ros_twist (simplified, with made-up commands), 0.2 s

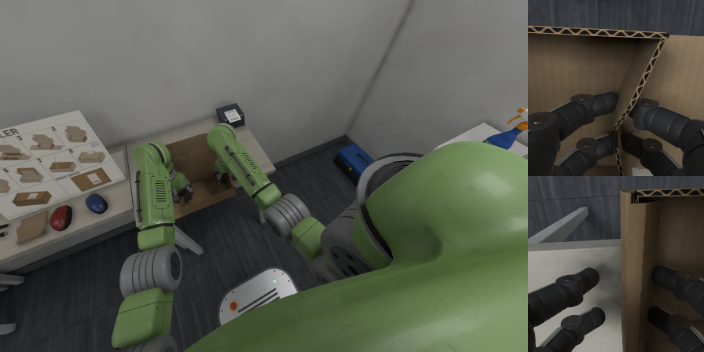R 553 -109 815, 11 0 -99, 3 100 1, 39, tips 18 -20 146, 18 35 147, -18 33 147, -18 -17 146. L 551 97 807, 0 0 -100, 2 100 0, 0, tips 18 8 146, 18 -5 144, -18 -3 143, -18 10 146. Base. Camera 95 -32 1472, 49 -26 -83, -46 -89 0

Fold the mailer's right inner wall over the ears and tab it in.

right_twist: {linear: {x: 0.000, y: 0.000, z: 0.000}, angular: {x: 0.00, y: 0.00, z: 0.00}}
right_gripper: {position: 0.034}
right_thumb: {thumb_x: 0.000, thumb_y: 0.013, thumb_z: 0.000}
right_index: {index_x: 0.000, index_y: 0.009, index_z: -0.001}
right_middle: {middle_x: 0.000, middle_y: 0.010, middle_z: 0.000}
right_ring: {ring_x: 0.000, ring_y: 0.014, ring_z: 0.000}
left_twist: {linear: {x: 0.000, y: 0.000, z: 0.000}, angular: {x: 0.00, y: 0.00, z: 0.00}}
left_gripper: {position: 0.000}
left_thumb: {thumb_x: 0.000, thumb_y: 0.000, thumb_z: 0.000}
left_index: {index_x: 0.000, index_y: 0.000, index_z: 0.000}
left_middle: {middle_x: 0.000, middle_y: 0.000, middle_z: 0.000}
left_ring: {ring_x: 0.000, ring_y: 0.000, ring_z: 0.000}
cmd_vel: {linear: {x: 0.000, y: 0.000}, angular: {z: 0.00}}
